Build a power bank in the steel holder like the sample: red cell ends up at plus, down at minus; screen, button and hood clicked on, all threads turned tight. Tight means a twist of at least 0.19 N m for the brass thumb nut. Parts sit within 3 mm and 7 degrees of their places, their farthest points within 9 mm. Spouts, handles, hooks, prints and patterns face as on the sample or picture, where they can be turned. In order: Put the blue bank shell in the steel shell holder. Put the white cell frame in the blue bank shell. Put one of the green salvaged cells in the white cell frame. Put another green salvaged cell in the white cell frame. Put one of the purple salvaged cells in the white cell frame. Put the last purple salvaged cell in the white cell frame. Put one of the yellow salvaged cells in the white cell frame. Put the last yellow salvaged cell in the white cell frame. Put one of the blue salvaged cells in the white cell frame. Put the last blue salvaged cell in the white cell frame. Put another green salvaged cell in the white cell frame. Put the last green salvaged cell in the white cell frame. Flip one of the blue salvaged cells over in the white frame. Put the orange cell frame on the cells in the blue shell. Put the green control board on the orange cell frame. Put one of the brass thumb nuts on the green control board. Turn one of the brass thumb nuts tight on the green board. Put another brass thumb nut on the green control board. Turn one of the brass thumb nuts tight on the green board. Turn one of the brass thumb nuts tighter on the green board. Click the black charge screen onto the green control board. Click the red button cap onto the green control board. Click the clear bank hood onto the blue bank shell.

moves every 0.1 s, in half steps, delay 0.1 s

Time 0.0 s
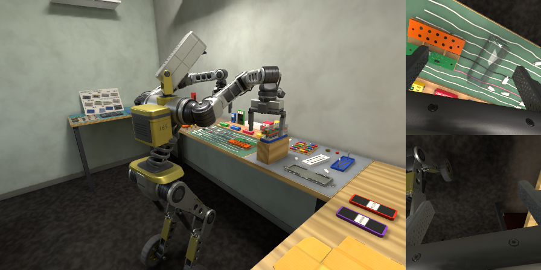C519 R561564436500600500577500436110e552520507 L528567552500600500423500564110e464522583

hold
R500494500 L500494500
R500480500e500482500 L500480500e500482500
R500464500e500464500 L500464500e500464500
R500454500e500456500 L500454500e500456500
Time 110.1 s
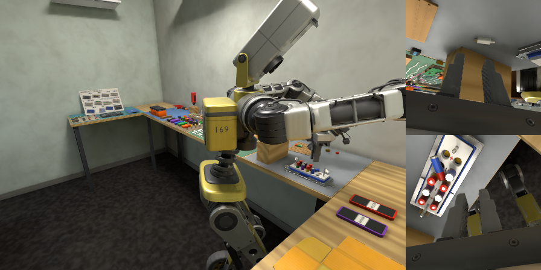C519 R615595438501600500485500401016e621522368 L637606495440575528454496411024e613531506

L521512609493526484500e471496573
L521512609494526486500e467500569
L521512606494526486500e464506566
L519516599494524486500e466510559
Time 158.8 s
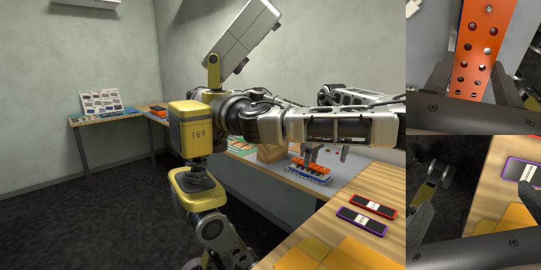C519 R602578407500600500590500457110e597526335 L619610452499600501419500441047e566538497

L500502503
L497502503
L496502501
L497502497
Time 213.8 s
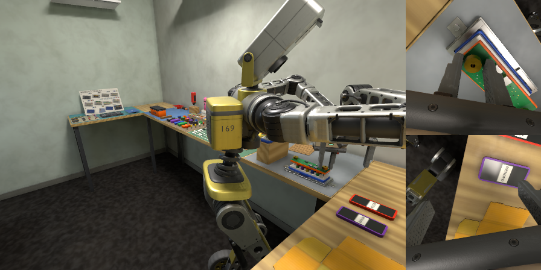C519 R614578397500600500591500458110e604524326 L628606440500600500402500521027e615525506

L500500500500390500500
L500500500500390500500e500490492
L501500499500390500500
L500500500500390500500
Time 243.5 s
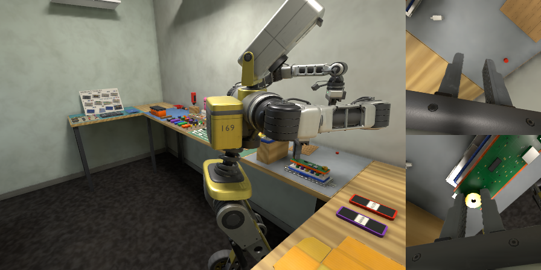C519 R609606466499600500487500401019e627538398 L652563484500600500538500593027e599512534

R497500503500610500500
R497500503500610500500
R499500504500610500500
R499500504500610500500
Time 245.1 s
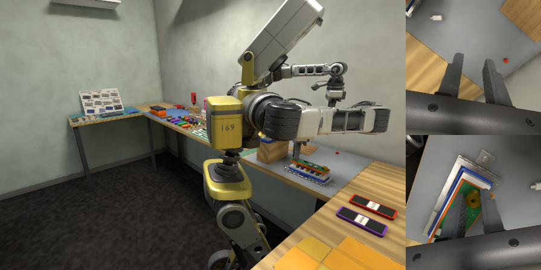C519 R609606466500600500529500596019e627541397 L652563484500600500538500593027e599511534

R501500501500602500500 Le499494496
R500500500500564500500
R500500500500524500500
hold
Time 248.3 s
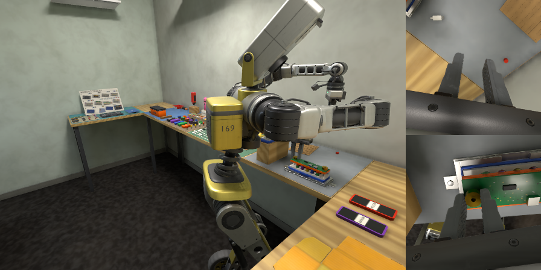C519 R609606466500600500565500424019e627537398 L652563484500600500538500593027e599511533

R499500501500604500500
R499500501500606500500
R499500501500606500500
R499500501500604500500
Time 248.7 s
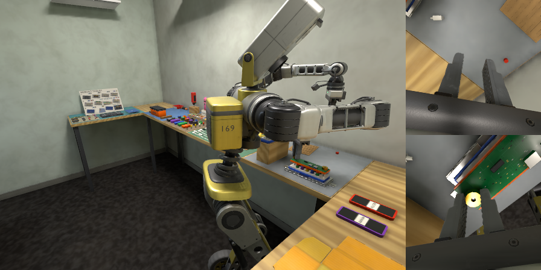C519 R609606466500600500496500400019e627538398 L652563484500600500538500593027e599511533

R499500501500604500500
R499500501500606500500
R499500501500604500500
R499500501500604500500
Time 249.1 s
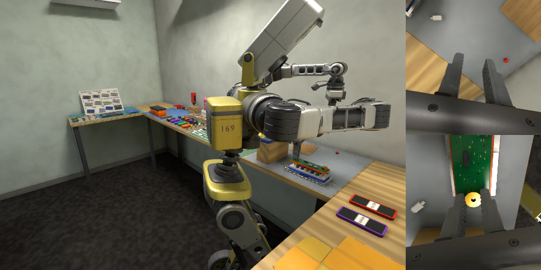C519 R609606466500600500426500432019e627538397 L652563484500600500538500593027e599511533

R500500503500604500500e500498500
R500500503500604500500
R500500503500604500500
R500500503500606500500
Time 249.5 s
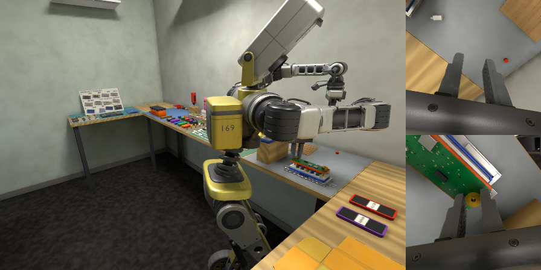C519 R609606466500600500400500504019e627538397 L652562484501600500538500593027e599510533

R500500503500606500500
R500500503500604500500
R500500503500604500500
R500500503500604500500
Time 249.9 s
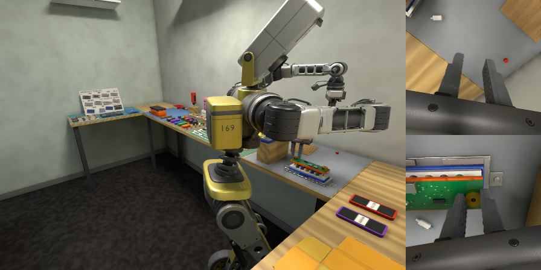C519 R609606466500600500432500574019e627540397 L652563484500600500538500593027e599510533

R500500503500604500500
R500500503500604500500
R501500501500606500500
R501500501500606500500e500502500
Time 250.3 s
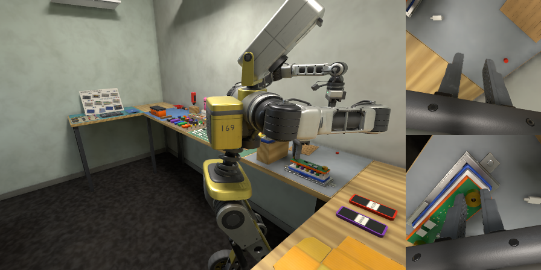C519 R609606466500600500504500600019e627541397 L652563484500600500538500593027e599510533

R501500501500598500500
R501500501500560500500
R501500501500522500500
hold
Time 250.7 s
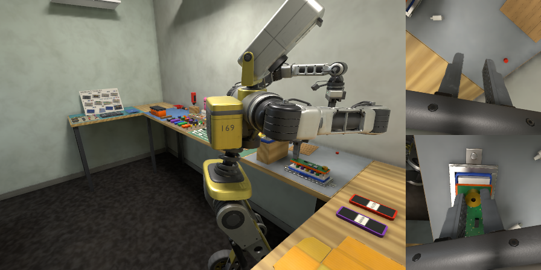C519 R609606466500600500563500578019e627541397 L652563484500600500538500593027e599510533

hold
hold
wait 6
R500500500501504499500
R500500500501530499500
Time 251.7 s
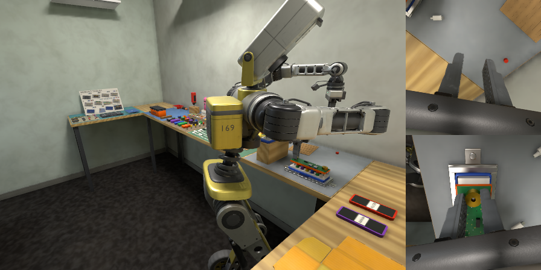C519 R609606466500600500565500576019e627541397 L652563484500600500538500593027e599510533

R501500501500552500500
R500500503500538500500
R500500503500514500500
hold
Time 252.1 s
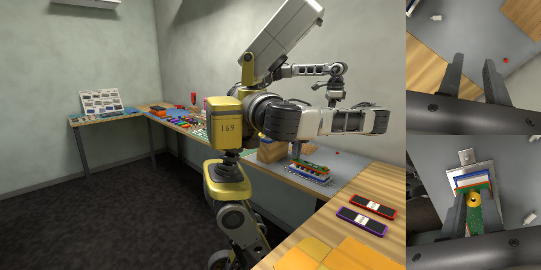C519 R609606466500600500582500558019e627542397 L652563484500600500538500593027e599510533

hold
hold
hold
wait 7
R499500501501454499510
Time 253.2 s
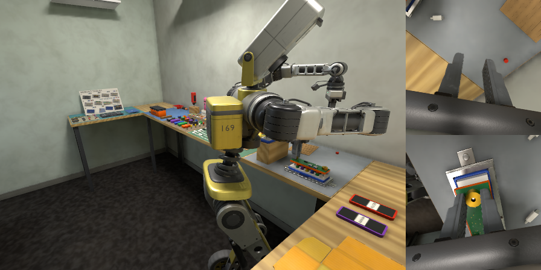C519 R609606466500600500583500556019e627542397 L652563484500600500538500593027e599510533

R499500501501408499508
R501500501500390500500
R500500500499388501500
R500500500500390500500
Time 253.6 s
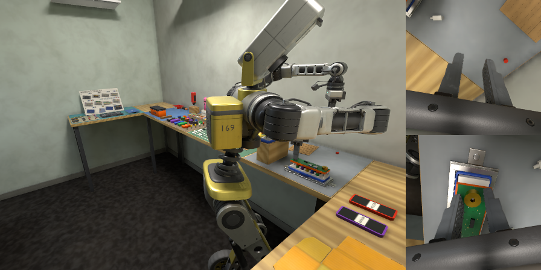C519 R609606467500600500541500591027e627541397 L652563484500600500538500593027e599510533

R500500500501390501500
R500500500500390500500
R500500500500390500500
R499500499500390500500
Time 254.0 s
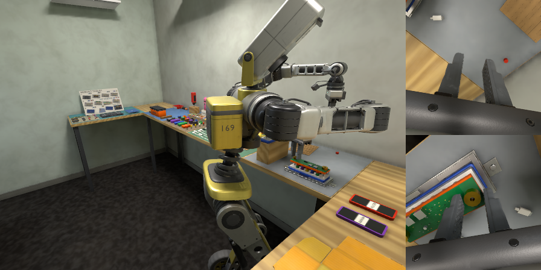C519 R609606467500600500460500592027e627540398 L652563484500600500538500593027e599510533

R500500500500392500500
R500500500500392500500
R500500500501390501500
R500500500501390501500
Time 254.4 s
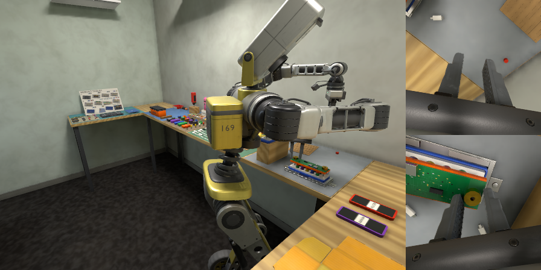C519 R609606467500600500406500533027e627539398 L652563484500600500538500593027e599510533

R500500500500390500500
R500500500500390500500
R500500500500390500500
R500500500500390500500
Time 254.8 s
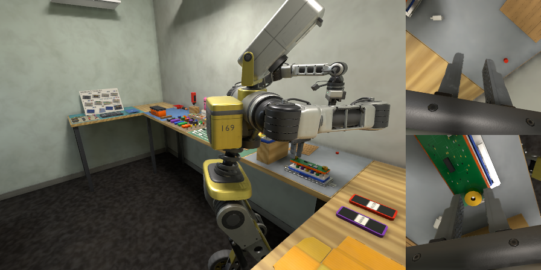C519 R609606467499600500412499452027e627538398 L652563484500600500538500593027e599510533

R500500500500390500500
R500500500500390500500
R500500500501390501500
R500500500501392501500
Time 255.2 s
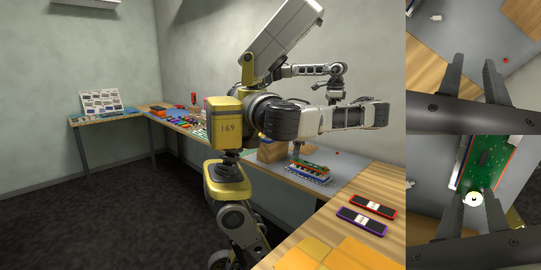C519 R609606467500600500477500403027e627538398 L652563484500600500538500593027e599510533

R501500499500406500473
R500500500499480499500
R499500501500560500500
R499500501500596500500
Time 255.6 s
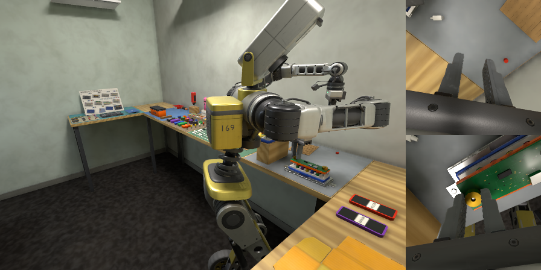C519 R609606466500600500530500405021e627537398 L652563484500600500538500593027e599510533

R499500501500604500500
R499500501500606500500
R500500503500606500500
R500500503500604500500
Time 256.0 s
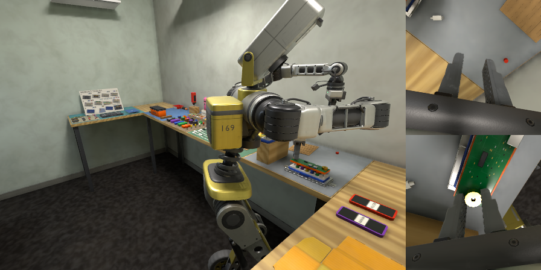C519 R609606466500600499457499409021e627538398 L652563484500600500538500593027e599510533

R500500503500604500500
R501500501501604499500
R500500500501606499500
R500500500500606500500e501496496
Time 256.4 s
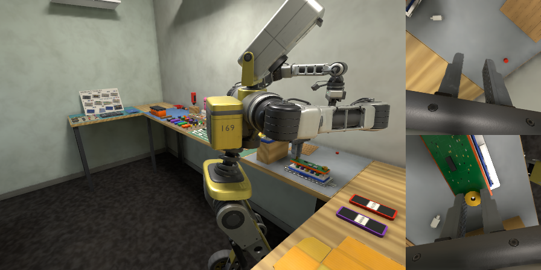C519 R609606466499600500406499466019e627539398 L652563484500600500538500593027e599510533

R500500500500604500500
R500500500500604500500
R500500500500606500500
R499500501500608500500
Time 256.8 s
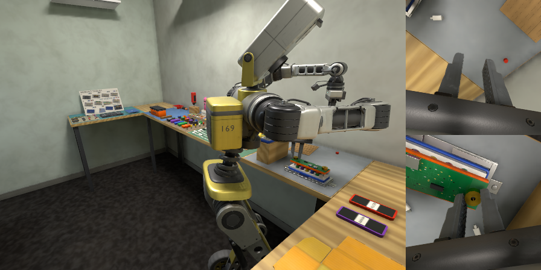C519 R609606467500600501409499541020e627539397 L652563484500600500538500593027e599511533

R499500501500606500500
R497500500500606500500
R497500500499604501500
R499500501499606501500
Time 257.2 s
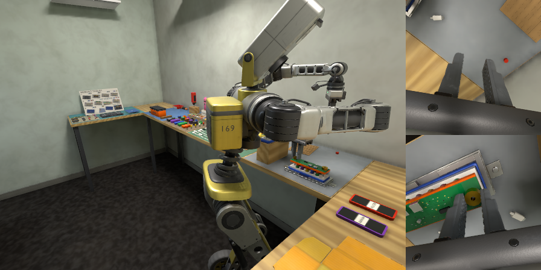C519 R609606466500600500465500594021e627539397 L652563484500600500538500593027e599511533

R500500503500606500500
R500500503501606499500
R499500501501598499500
R500500503500562500500
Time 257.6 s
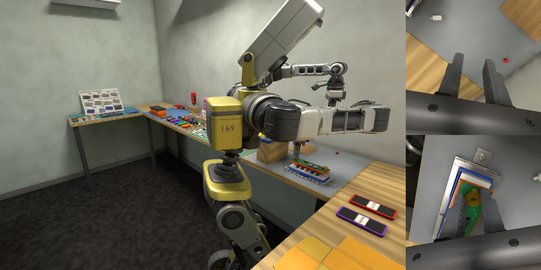C519 R609606466500600500542500591021e627541397 L652563484500600500538500593027e599511533

R501500501
R501500501500506500500
hold
hold
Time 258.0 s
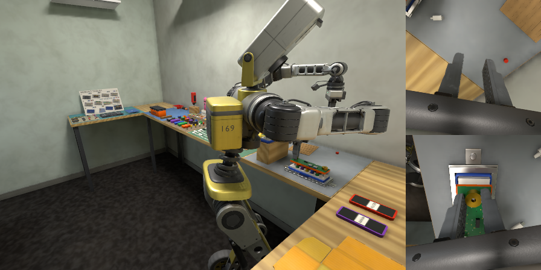C519 R609606466500600500565500576021e627541398 L652563484500600500538500593027e599511533

R501500501500530500500
R501500501500554500500
R501500501501540499500
hold
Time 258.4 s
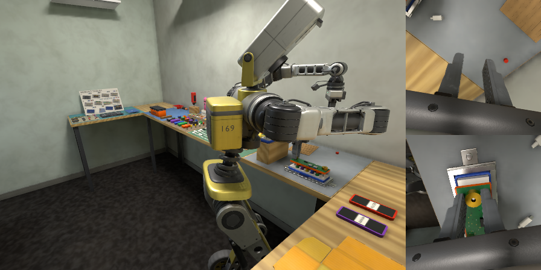C519 R609606466500600500579501562020e627542398 L652563484500600500538500593027e599511533

hold
hold
R501500501500500500510
R501500501500500500507
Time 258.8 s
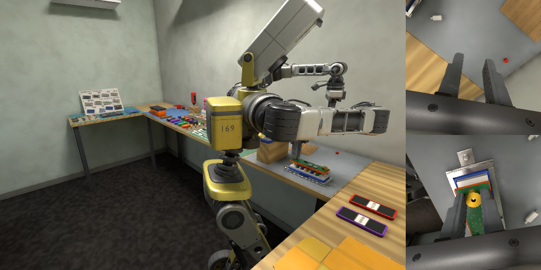C519 R609606466500600500583500556020e627542397 L652563484500600500538500593027e599511533

hold
hold
R499492499 L496504507500498500521
R501474499 L489510517500492500500
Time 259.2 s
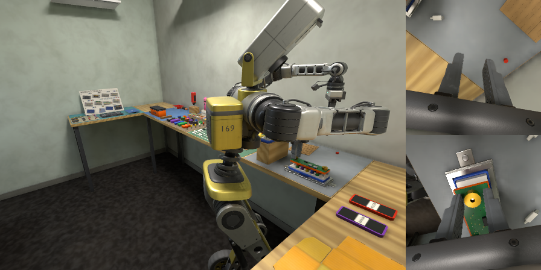C519 R609606467500600500583500556027e627542397 L651563484500600500537500593027e599511533

R520460492 L477522534500482500500
R552456479 L466534551500472500500
R578460468 L456544563500468500500
R591468464 L453546566500466500500
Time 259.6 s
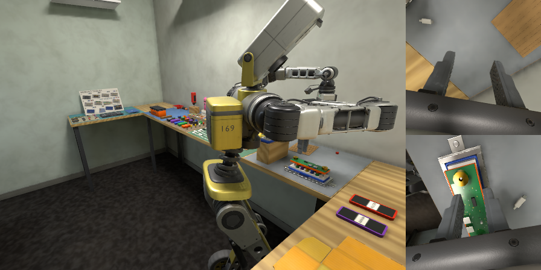C519 R617597463500600500583500556027e628538394 L646568493501600500522500598048e594513540

R595474462500498500500 L453546566500464503500
R595476462 L453546566500464503500
R595474462 L452544568500466500500
R595474462 L452544568500466500500e433524541
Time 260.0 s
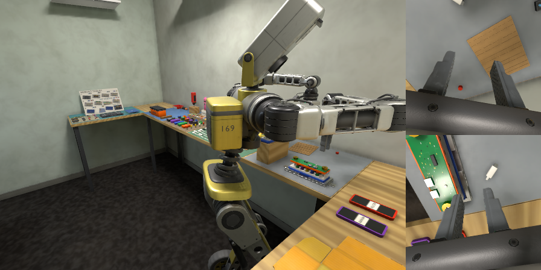C519 R637591455500600500582500557027e629535384 L635579508500600500495500600048e582519552

R595476462 L453546569500464500500
R595476462500500500500 L454546568500464500500
R577486469 L453546566501464501500
R548504480 L453546566501466501500
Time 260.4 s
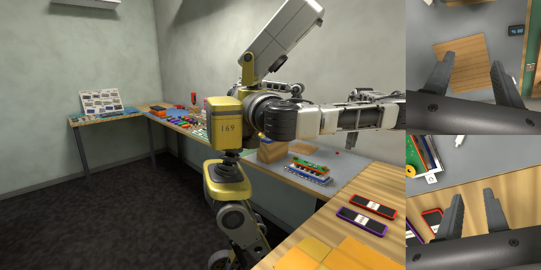C519 R658586446499600500582500557027e629532380 L625589523500600500468500595048e566526561

R524514490 L454548568500466500500
L454552568500466500500
L462564555500472500500
L476580532500482500500
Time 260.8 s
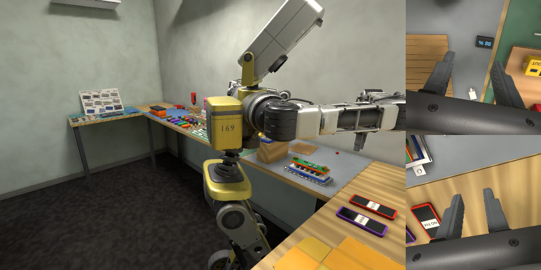C519 R662588444499600500582500557027e629533380 L615600538500600500445500584048e551533565

L490578516501492501500
L497558506
L500534500
hold
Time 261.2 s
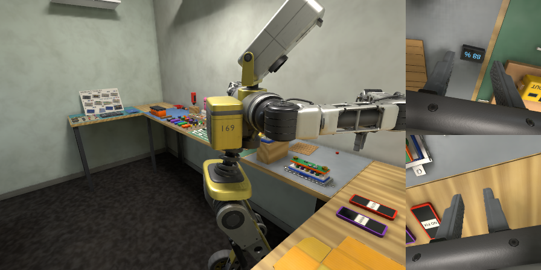C519 R663588444500600500582500557027e629533380 L613615541499600500440499580048e550536565

hold
hold
L500508500
L501516501
L501520501
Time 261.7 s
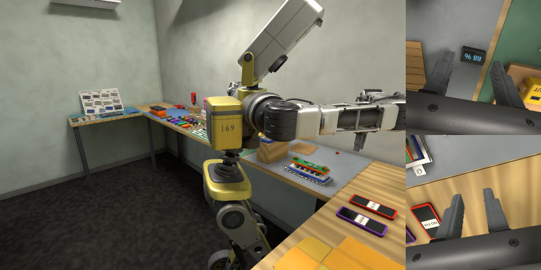C519 R662588444500600500582500557027e629533380 L613616541500600500440500580048e550536565

L501520499
L500520500
L500516500
L500510500
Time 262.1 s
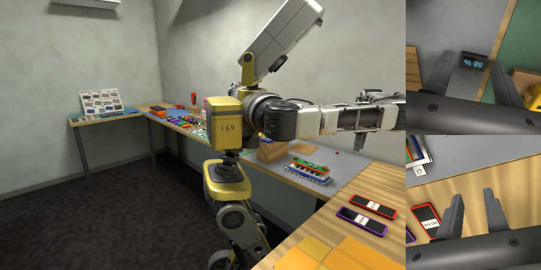C519 R662588444500600500582500557027e629533380 L613621541499600500440500580048e552536565

hold
hold
L500498500499500499460
L500498500499500499460
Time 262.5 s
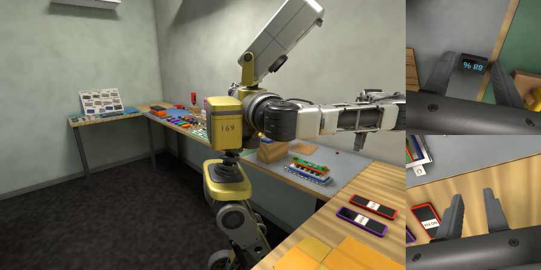C519 R662588444500600500582500557027e629533380 L613622541499600500440500580048e553537565

L500500500500500500460
L500500500500500500490
L500498500500500500490
L500482500500500500490
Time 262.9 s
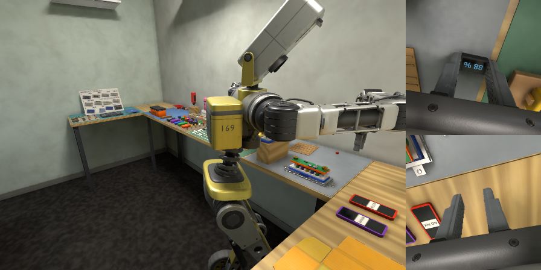C519 R662588444500600500582500557027e629533380 L613622541500600500440500580032e552537565

L501460499
L500432497
L500408494
L500396489
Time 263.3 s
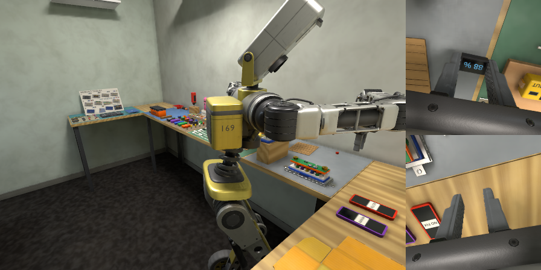C519 R662588444500600500582500557027e629533380 L613611540500600500440500580032e549536565

L500394480
L502398470
L503402463
L505406451
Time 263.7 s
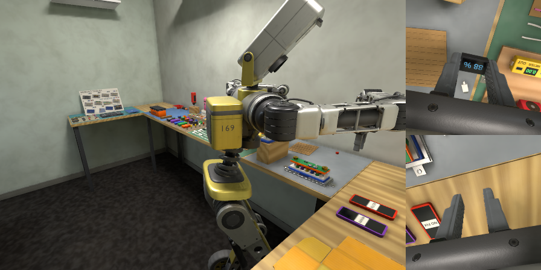C519 R662588444500600500582500557027e629533380 L614588535500600500440500580032e547534565

L505414439e537466495
L505424425
L505436417
L505452408
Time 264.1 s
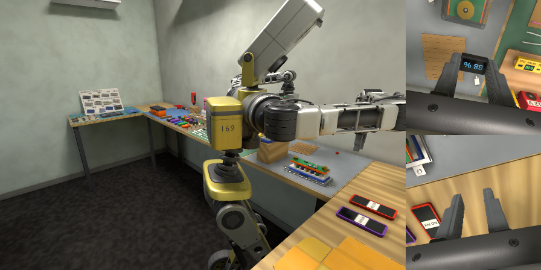C519 R662588444500600500582500557027e629533380 L614569521500600500440500580032e555527564

L506462401
L506476395e571448464
L506488393e574450455
L508498394
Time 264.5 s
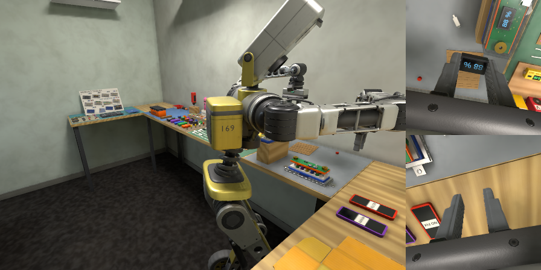C519 R662588444500600500582500557027e629533380 L615562499500600501440500580032e570517557

L508508394
L508524397
L505540402
L505558414e565498435
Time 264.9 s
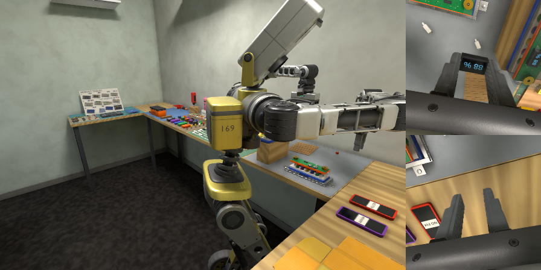C519 R662588444500600500582500557027e629533380 L616565476500600500440499580032e587510545

L506574426e558508439
L507588442499498499500
L506598458
L504602473
